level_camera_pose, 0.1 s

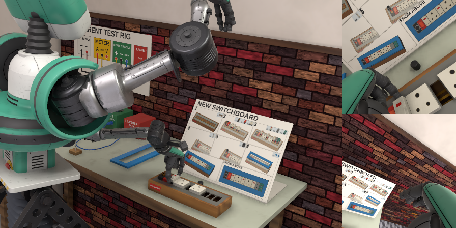R 121 138 1284, 0 100 0, 80 0 60, 96, tips 15 -12 123, 21 106 124, 4 106 125, -13 107 122, -28 104 102. L 54 684 1387, 0 100 0, -59 0 -81, 28, tips 15 -16 125, 15 -75 126, 7 -45 63, -10 -43 56, -22 -42 51. Base. Camera 744, 2 31 95, 100 -6 0
R530534571500600500580500560096t500500500i500500500m500500500r500500500l500500500 L514671597500600500441500419028t500500500i500500500m500500500r500500500l500500500 B500500500

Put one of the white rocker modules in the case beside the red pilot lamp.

L514669597500600500441500419035t500506500i500493500m500501503r500501502l500501502
